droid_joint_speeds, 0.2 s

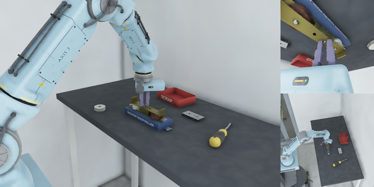R joints 7 36 26 97 -36 59 -44, 581 98 62, 1 0 -100, -82 57 -1, 9. Torso joints 432. Base. Camera 9 -577 412, 60 73 -33, 77 -63 1

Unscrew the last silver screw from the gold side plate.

[0.31, 0.08, 0.44, 0.02, -0.36, 0.09, -1.83, 1.00, 0.000, 0.000, 0.000, 0.00]
